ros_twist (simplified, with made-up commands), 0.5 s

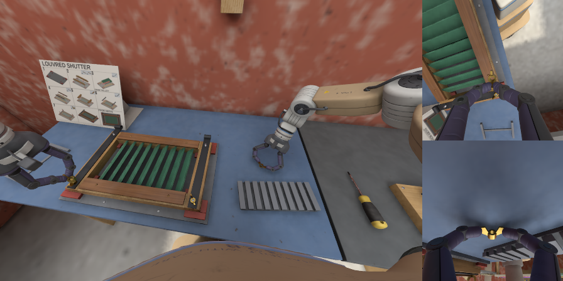R 381 -254 4, -30 38 -88, -79 -62 0, 32, tips 0 -25 129, 0 23 129. L 306 360 187, 4 -3 -100, -87 50 -5, 0, tips 0 7 145, 0 -7 146. Base. Camera 98 -7 530, 64 -7 -76, -10 -99 0

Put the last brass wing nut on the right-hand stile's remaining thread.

right_twist: {linear: {x: 0.000, y: 0.003, z: 0.083}, angular: {x: -0.01, y: -0.01, z: -0.05}}
right_gripper: {position: 0.016}
right_thumb: {thumb_x: 0.000, thumb_y: 0.000, thumb_z: 0.000}
right_index: {index_x: 0.000, index_y: 0.000, index_z: 0.000}
left_twist: {linear: {x: 0.000, y: 0.000, z: 0.000}, angular: {x: 0.00, y: 0.00, z: 0.00}}
left_gripper: {position: 0.000}
left_thumb: {thumb_x: 0.000, thumb_y: 0.000, thumb_z: 0.000}
left_index: {index_x: 0.000, index_y: 0.000, index_z: 0.000}
cmd_vel: {linear: {x: 0.000, y: 0.000}, angular: {z: 0.000}}
